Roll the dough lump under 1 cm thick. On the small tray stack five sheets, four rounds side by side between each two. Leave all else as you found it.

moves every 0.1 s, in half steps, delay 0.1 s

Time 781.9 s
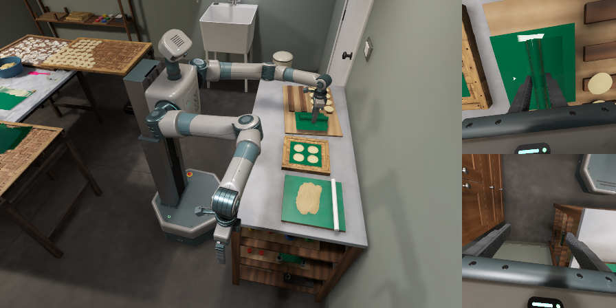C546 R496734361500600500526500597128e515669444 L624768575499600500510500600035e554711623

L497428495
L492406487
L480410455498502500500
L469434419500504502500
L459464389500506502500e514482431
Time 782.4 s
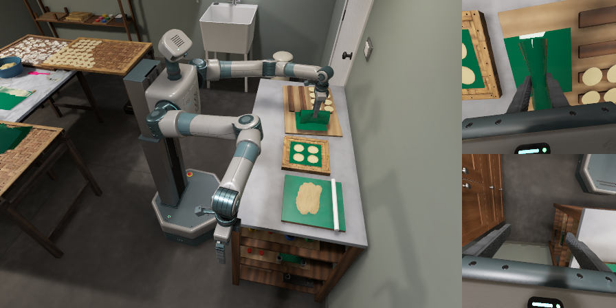C546 R496734361500600500526500597128e515669444 L622753569500600500511500599035e556704620

L455482375
L454494370500506500500
L452496370500506500500
L452498370500506500500
L452498370500506500500
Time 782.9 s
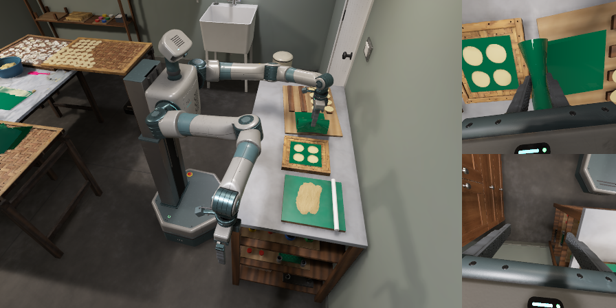C546 R496734361500600500526500597128e515669444 L614751545499600500514500599035e557703608

L452498370498506500500e500498401
L454500370498506500500e496492398
L455506377498506500500
L459514389
L470526423
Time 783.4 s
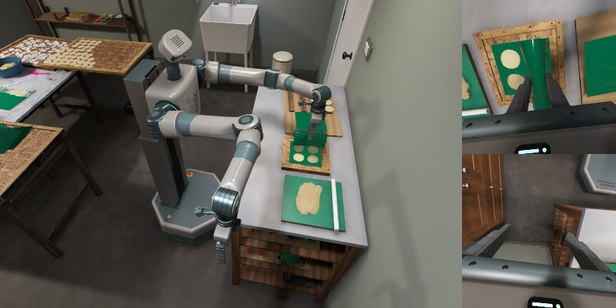C546 R496734361500600500526500597128e515669444 L603752516499600500519500598035e557703585

L482534457
L492528485
hold
hold
hold
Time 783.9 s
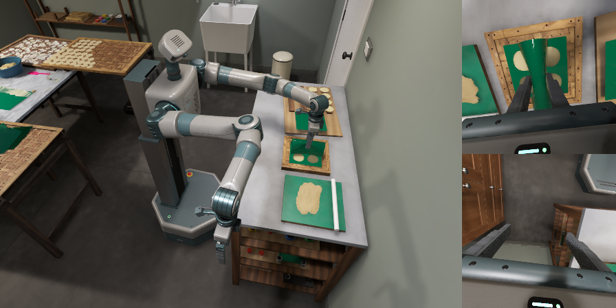C546 R496734361500600500526500597128e515669444 L601757510499600500519500598035e556706581

hold
L498506502
L499514504500502500503
L499518504
L497518504500500500512
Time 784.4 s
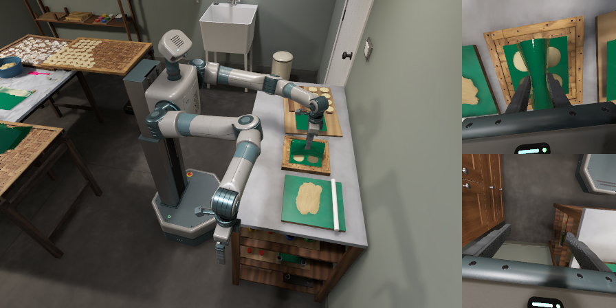C546 R496734361500600500526500597128e515669444 L601759510499600500520500598038e556707581

L498516502
L498516502500500500514
L498514502
L497514504500500500518
L497510504
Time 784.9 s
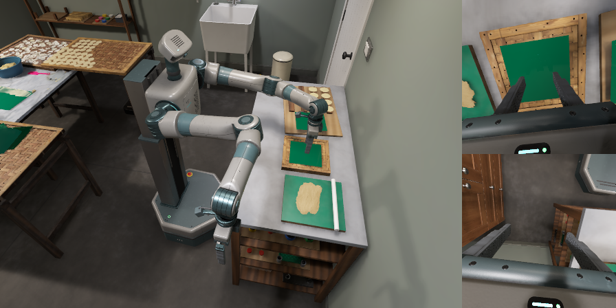C546 R496734361500600500526500597128e515669444 L601762510499600500520500598078e555708580

L497506504500500500518
L498500502
L498496502
L498494502
hold
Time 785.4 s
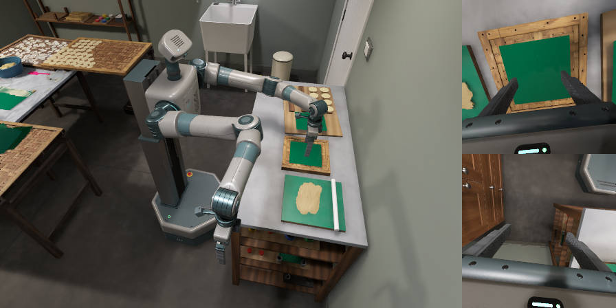C546 R496734361500600500526500597128e515669444 L601763510499600500520500598100e555709580

hold
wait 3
L499482506
L500468514500502498493
L507462539503512494500
L513470568508526489491
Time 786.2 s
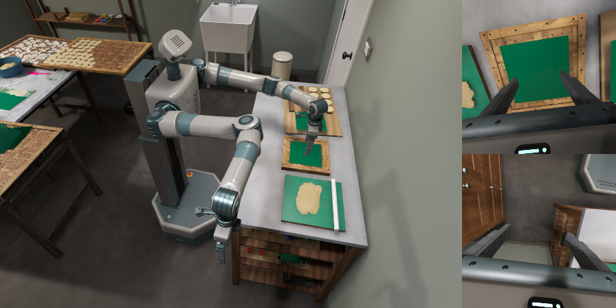C546 R496734361500600500526500597128e515669444 L602761510499600500520500598093e556708581

L522482600510538485500e511488582
L528494621513546482491
L530500631515550480500
L530504633515550480492
L530504633517550480500
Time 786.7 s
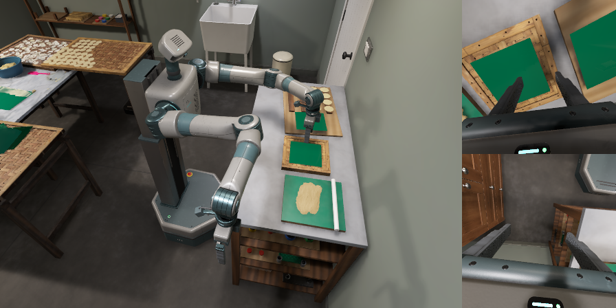C546 R496734361500600500526500597128e515669444 L606758530511599506544490589075e557706599

L530504633517550480491
L530504631517552480500e481496621
L530504631515552480491e475494624
L530502631515550480500
L530502631515550482491
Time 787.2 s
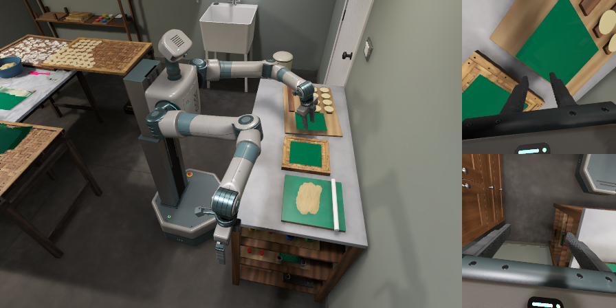C546 R496734361500600500526500597128e515669444 L614759559531595510572470563049e553706631

L530502629515550480500
L530502629515550480492
L529502627515550480500
L529502627517552480491e434494614
L529502627517552480500
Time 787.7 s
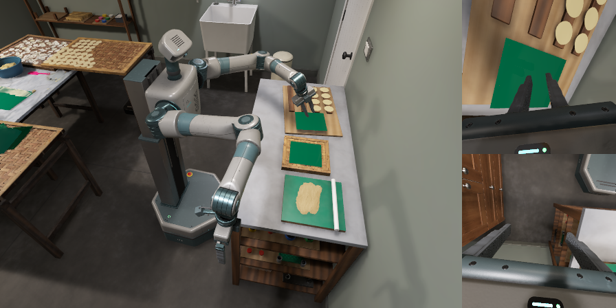C546 R496734361500600500526500597128e515669444 L621760586547588505584454530023e541706657

L529502625515550480493
L527508613513546480500
L527516595513542482500
L523526564510528487500
L519530537
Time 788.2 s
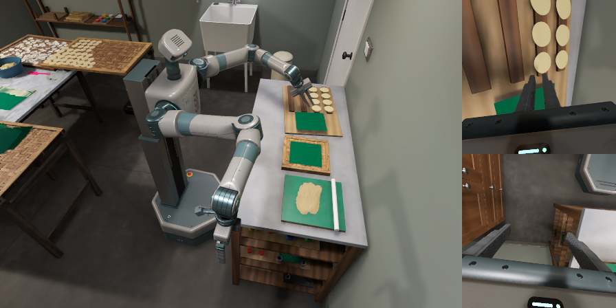C546 R496734361500600500526500597128e515669444 L627762608558582497582442499016e529706673

L510524514
L505514505
L500502500
L498498500500500500500
hold
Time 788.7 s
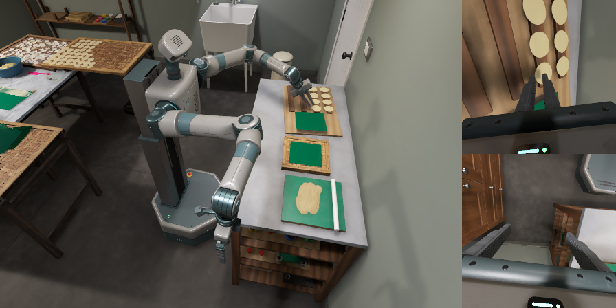C546 R496734361500600500526500597128e515669444 L630766613560580495580440492016e527707675

hold
L500514500
L502528500
L502534500
L502528498
L504516499
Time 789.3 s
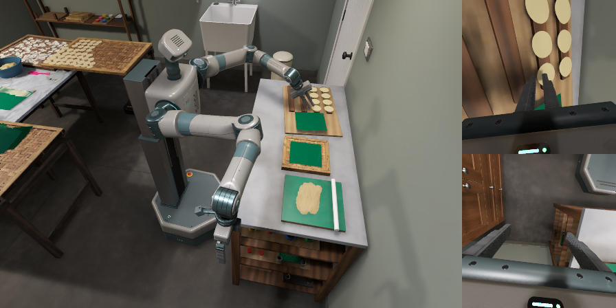C546 R496734361500600500526500597128e515669444 L630770613560580495580440492016e527709674

L508506499
L514500498
L516500498500500500496
L512498498
L506492499500500500497
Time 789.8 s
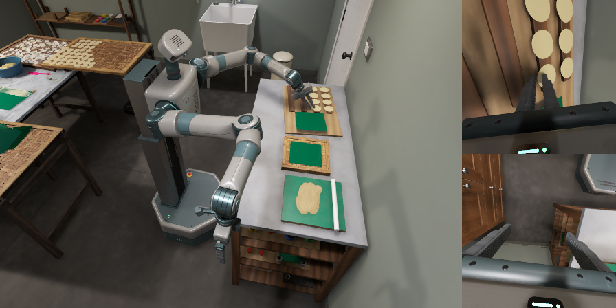C546 R496734361500600500526500597128e515669444 L633772613559580495580440492012e529710672

L500488498
L498486500500500498497
hold
L498494500500500500497
L498496500
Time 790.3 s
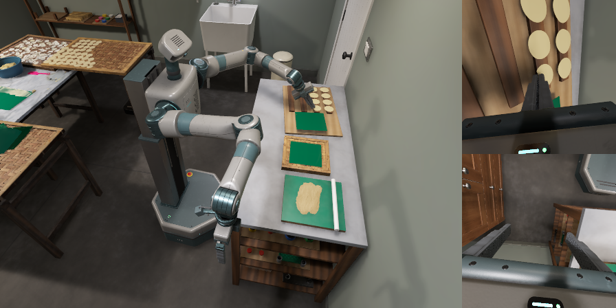C546 R496734361500600500526500597128e515669444 L633771613560580495580440492002e529710672

hold
L498498500500500500506
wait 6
L496496497
hold
hold
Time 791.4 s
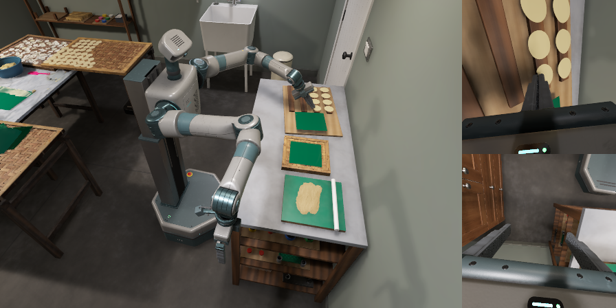C546 R496734361500600500526500597128e515669444 L633771612559580495580440492002e529710672

hold
L498480500
L498460498
L497424494e506466499
L495400479
L490406444500506498500
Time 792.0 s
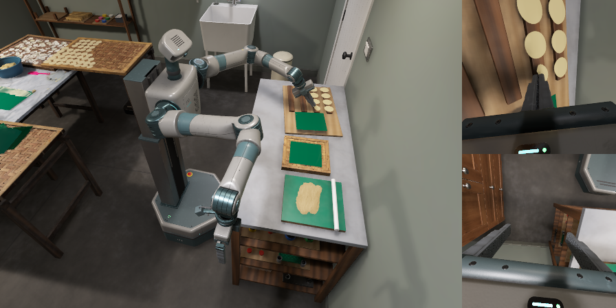C546 R496734361500600500526500597128e515670444 L633764612560580494580440492002e530705673

L487432403500512498500
L483464372498516498500
L483484358498516498500
L480494354499516496500
L478496354499516496500e551506426
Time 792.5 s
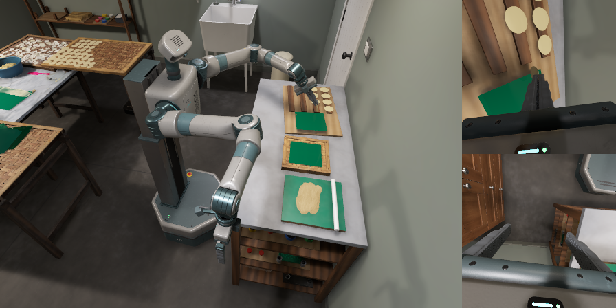C546 R496734361500600500526500597128e515670444 L631753590560579489578439486002e538704663

L478496354499516496500
L480496354498516498500
L480498354498516498500
L480498354499516496500
L478498354499516496500
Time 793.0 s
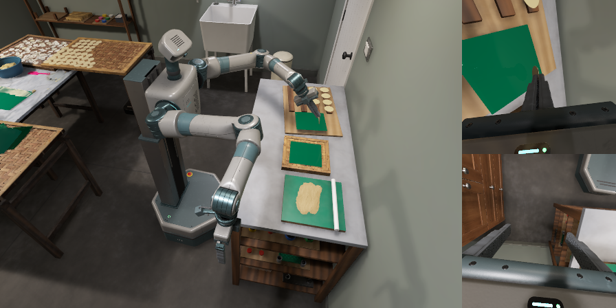C546 R496734361500600500526500597128e515669444 L627753560560578482575437478002e548705646

L478498354499516496500e541504397
L480498356499516496500
L480496356499516496500
L480496356499516496500
L480496356498516498500
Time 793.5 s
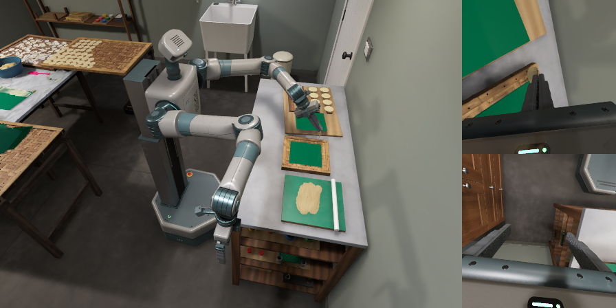C546 R496734361500600500526500597128e515669444 L623753529560576474570435470002e555706625

L478498354498516498500
L478500358499516496500
L473514375499514496500e508508396
L469530403499512496500
L456542451
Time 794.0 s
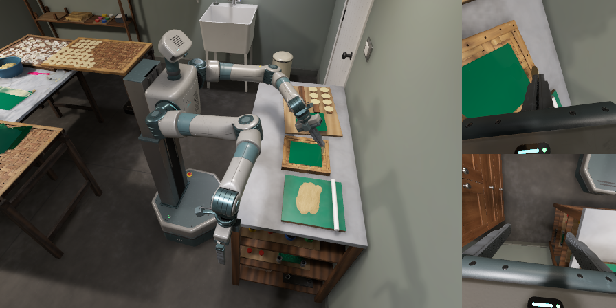C546 R496734361500600500526500597128e515669444 L619754500558575468565434463002e557708603

L444548496
L442548524
L445548533
L456544528
L465538521
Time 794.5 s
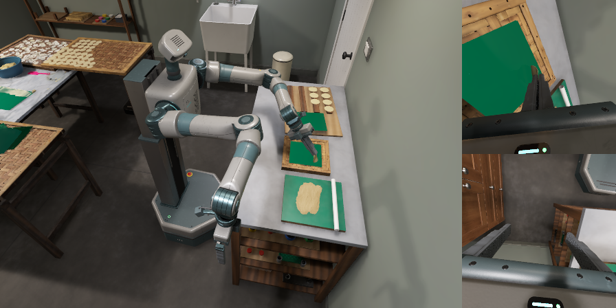C546 R496734361500600500526500597128e515669444 L609763499558574466564433462002e556713606

L480524513
L489512509500500502512
hold
hold
hold
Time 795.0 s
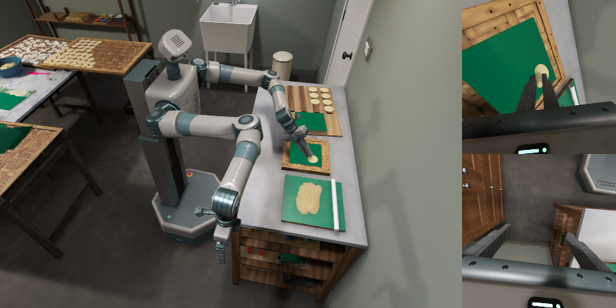C546 R496734361500600500526500597128e515669444 L605768502557575466564433462014e556717609

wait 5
L499498504
hold
hold
L493484505
L488468512
L487448539500496500500
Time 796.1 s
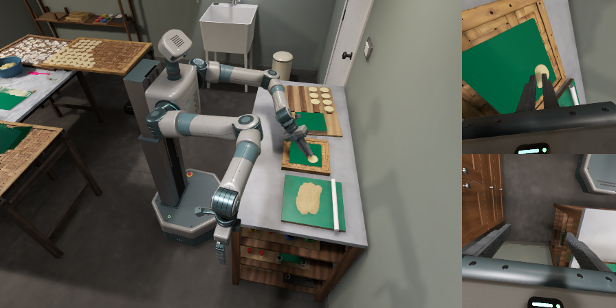C546 R496734361500600500526500597128e515669444 L605768502557575466564434462014e556717609

L488442571500494500500
L503454611500490502500
L517474640502488502500e480480612
L528492657501486504500e473482619
L534500664502484502500
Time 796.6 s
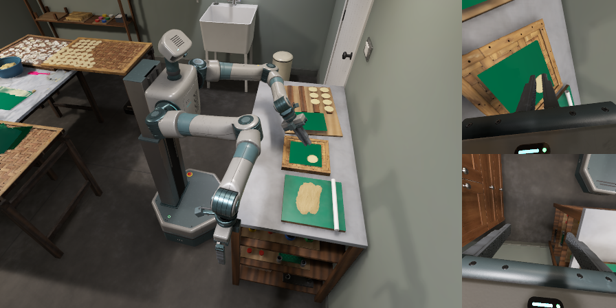C546 R496734361500600500526500597128e515669444 L605759521559575470567434466014e553711628

L534502664501484504500
L534500664502484502500
L532500664501484504500
L532502664502484502500
L534502664502482502500e444484597
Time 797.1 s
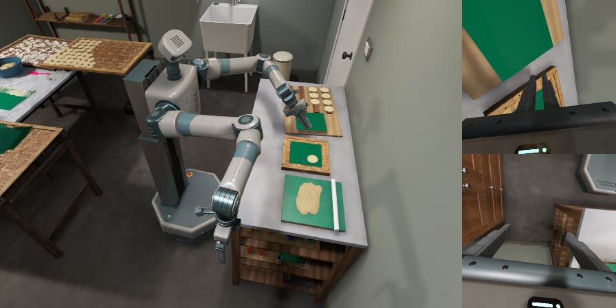C546 R496734361500600500526500597128e515669444 L612759551560577476571436472014e546709648

L534500664502482502500
L534498664502482502500
L532500664501484504500
L532502664501484504500
L532500664501484504500
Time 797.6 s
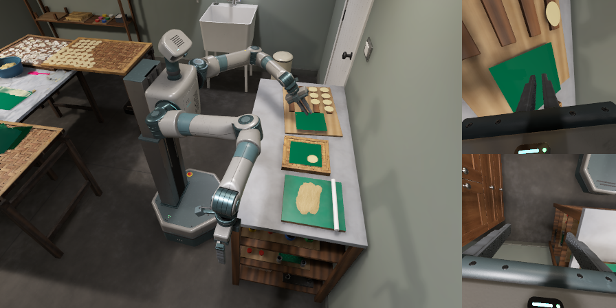C546 R496734361500600500526500597128e515669444 L620760588560578485576438481014e531706671

L532500664502484502500
L532500662502484502503e451488548
L533508652502484502500e461490537
L532516636502484502500e472494524
L527526595e488500511
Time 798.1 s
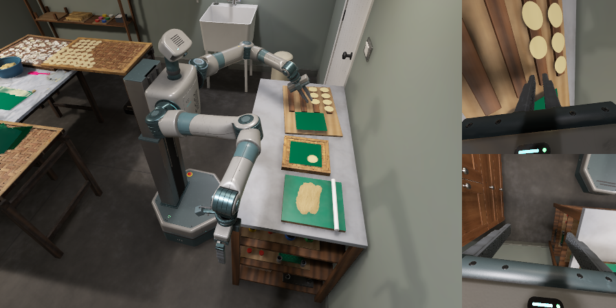C546 R496734361500600500526500597128e515669444 L628761622560580492579440490017e520704682

L521530553e500506500
L511524520e505512495
Le505508495
hold
hold
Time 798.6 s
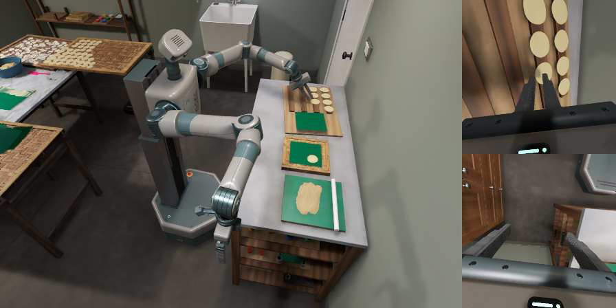C546 R497734361500600500526500597128e515669444 L631766631559580494580440492017e520705682

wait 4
L498496498
L499496496
hold
L498496498
hold
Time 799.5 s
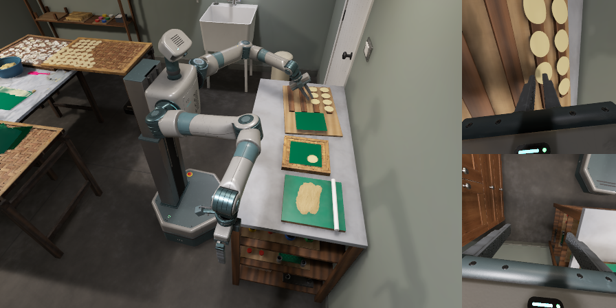C546 R496734361500600500526500597128e515669444 L631766631560580495580440492017e520705682

hold
L500512498
L502526498
L502534498
L502528498
L506516499
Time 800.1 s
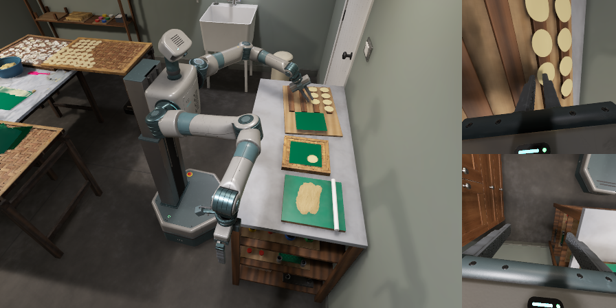C546 R496734361500600500526500597128e515669444 L632771631559580494580440492017e521707681

L510506499
L514500498
L515498496500500500496
L513496496
L506492499500500500496
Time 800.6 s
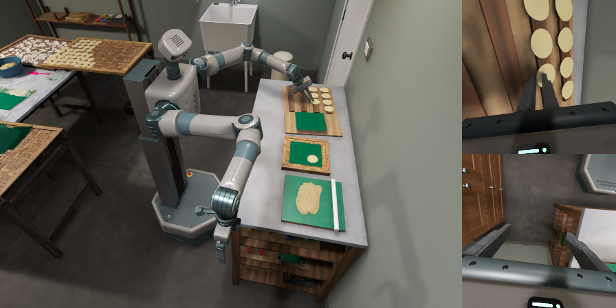C546 R496734361500600500526500597128e515669444 L635772630559580494580440492013e523707679

L500488500
L498486500500500498497
hold
L498494500500500500497
hold
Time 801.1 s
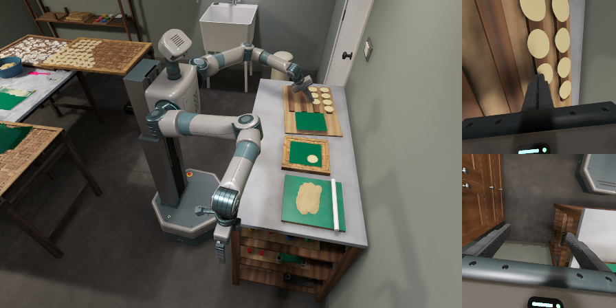C546 R496734361500600500526500597128e515669444 L635771630560580494580440492002e523707679

hold
L496498497500500500506
hold
hold
hold
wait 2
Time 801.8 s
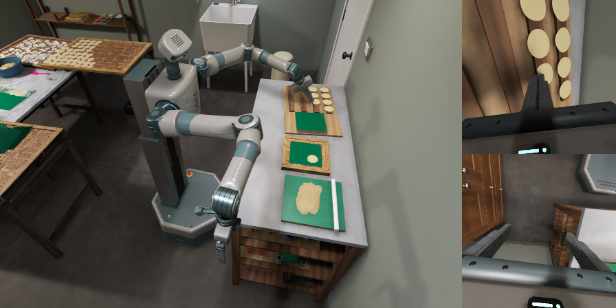C546 R496734361500600500526500597128e515669444 L635771630559580494580440492002e523707679

L498480500
L498458500
L497422494
L495400479
L492408442500506498500
L487432403500512498500e532478472
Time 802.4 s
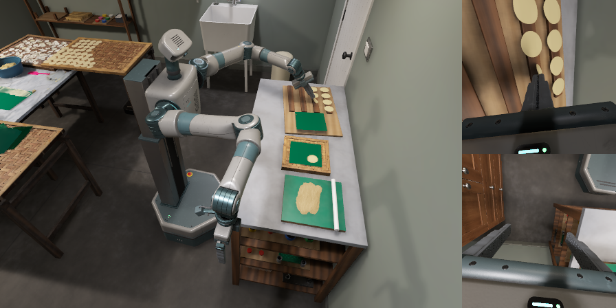C546 R496734361500600500526500597128e515669444 L635759629560580494580440492002e524703679

L485464373498514498500
L483482358498516498500
L482494352498516498500
L482496352499516496500
L482498352499516496500
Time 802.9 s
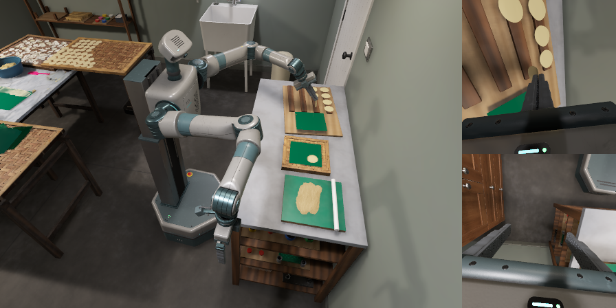C546 R496734361500600500526500597128e515670444 L633753605560579488578439485002e530702672

L482498354499516496500
L480498352498516498500e553508425
L482498354499516496500e554502419
L482498354499516496500e552502414
L482498354499516496500
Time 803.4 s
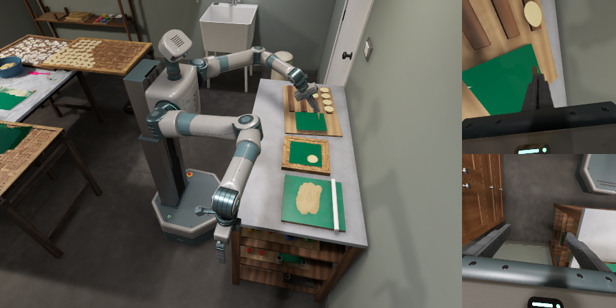C546 R496734361500600500526500597128e515669444 L629753575560578481574437477002e541704658

L480496352498516498500
L480496354498516498500
L482498354499516496500
L482498354499516496500
L480498354499516496500
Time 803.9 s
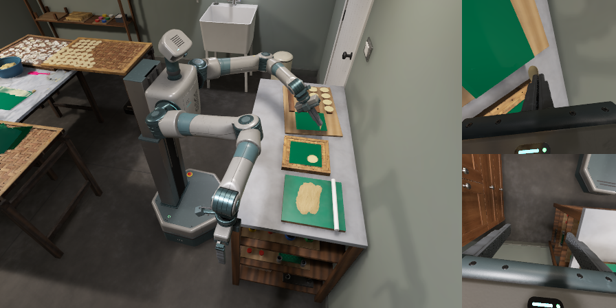C546 R496734361500600500526500597128e515669444 L626753541559576473569435469002e552706635

L479498358499516496500e529506393
L475514373499514496500e521512406
L471528401498512498500
L457542450
L446546496
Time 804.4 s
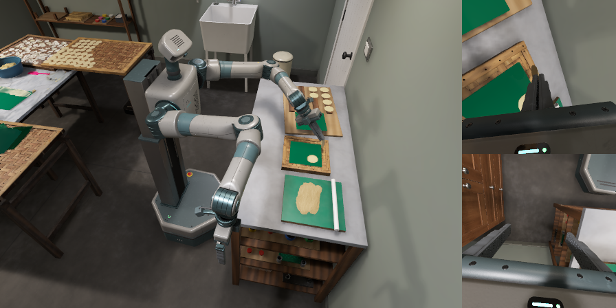C546 R496734361500600500526500597128e515669444 L621756515558575467565434462002e556708618

L440548524
L445548533
L456544528
L467540520
L480526511
